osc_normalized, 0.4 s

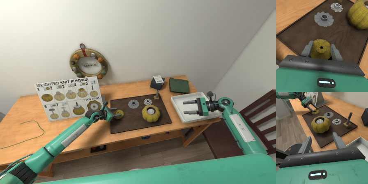R 496 -368 181, 31 85 -43, 94 -34 0, 68. L 595 102 49, 45 -65 -61, -83 -56 -1, 56. Base. Camera 133 -10 763, 68 -7 -73, -11 -99 0

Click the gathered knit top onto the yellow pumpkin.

[0.000, 0.000, 0.000, 0.000, 0.000, 0.000, -0.24, -0.002, -0.002, -0.008, 0.000, 0.000, 0.000, 0.71, 0.000, 0.000, 0.000]
